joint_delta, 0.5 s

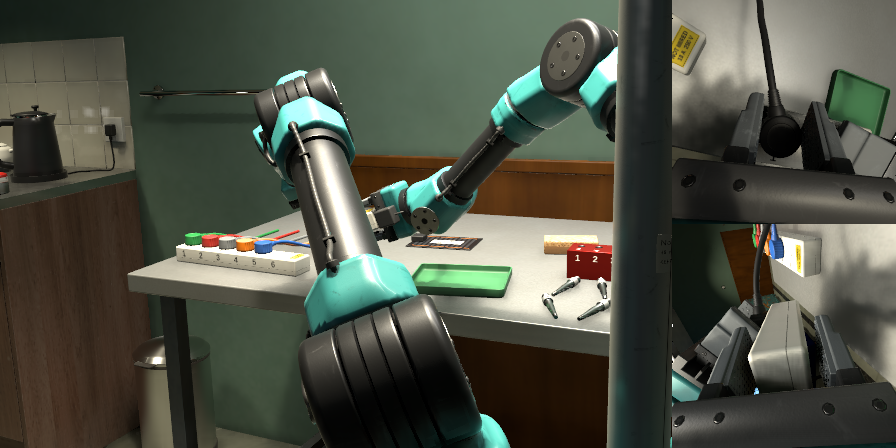R joints -13 56 87 -47 -26 99, 850 23 125, 69 64 -34, -18 -30 -94, 52. L joints -10 62 43 10 49 162, 893 84 145, 40 -50 -77, -41 -85 34, 35. Camera -633 386 448, 96 -20 -21, -21 -98 -4

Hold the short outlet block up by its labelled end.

R500500500500500501458 L500500500501500500490
